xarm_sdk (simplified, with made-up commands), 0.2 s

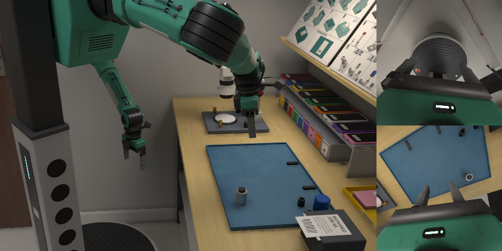R 328 -515 997, 14 -11 -98, -76 -64 -4, 52. L 269 46 652, 0 0 -100, 0 -100 0, 110. Base. Camera -518 -1132 1494, 62 66 -43, 73 -68 2
right.set_servo_cartesian([327.9, -515.1, 996.8, -177.8, -10.1, -50.2])
right.set_gripper_position(400)
left.set_servo_cartesian([268.6, 45.7, 651.6, -179.9, 0.1, 0.1])
left.set_gripper_position(850)
base.move(0.0, 0.0, 0.0)

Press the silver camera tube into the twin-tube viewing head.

right.set_servo_cartesian([287.1, -550.2, 960.7, -178.7, -5.5, -53.6])
left.set_servo_cartesian([268.8, 45.6, 651.4, -180.0, 0.2, 0.1])
base.move(0.2, -0.1, 0.0)
